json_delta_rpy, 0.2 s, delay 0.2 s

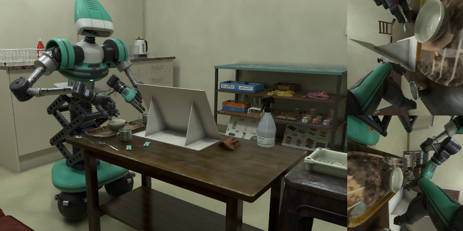R 516 -184 724, 62 35 -70, -49 87 0, 83, tips 15 -2 124, 23 95 127, 6 96 125, -10 40 66, -21 39 60. L 471 48 718, 28 61 -74, -90 43 1, 83, tips 15 2 125, 24 -96 125, 6 -96 125, -10 -40 66, -21 -39 60. Base. Camera 1784 -1238 1092, -62 75 -22, 77 63 0

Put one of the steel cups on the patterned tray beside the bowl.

{"right": {"position": {"x": 28.8, "y": -23.5, "z": -3.6}, "rotation": {"roll": -0.6, "pitch": 1.2, "yaw": 5.2}, "grip": 0.88, "thumb": {"thumb_x": 0.0, "thumb_y": -4.3, "thumb_z": -0.4}, "index": {"index_x": 0.0, "index_y": -1.1, "index_z": -0.5}, "middle": {"middle_x": 0.0, "middle_y": 1.0, "middle_z": 0.0}, "ring": {"ring_x": 0.1, "ring_y": 0.9, "ring_z": 0.2}}}
